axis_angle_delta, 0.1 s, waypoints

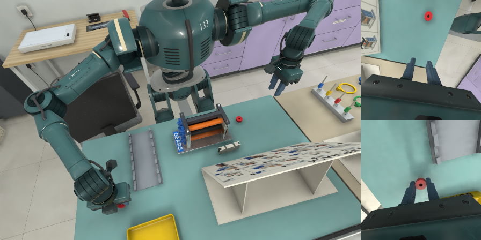R 482 -382 31, -1 0 -100, 9 100 -1, 27. L 311 286 152, 0 0 -100, -100 7 0, 29. Base. Camera 690 -193 661, -59 14 -80, 32 95 -7

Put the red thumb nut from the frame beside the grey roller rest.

right position: 0.0 -0.1 -0.9; rotation: -0.95 -0.30 0.04 0.2; gripper: 2.3
left position: 0.0 0.0 0.0; rotation: 0.05 -0.03 1.00 0.9
base: 0.0 0.0 0.0
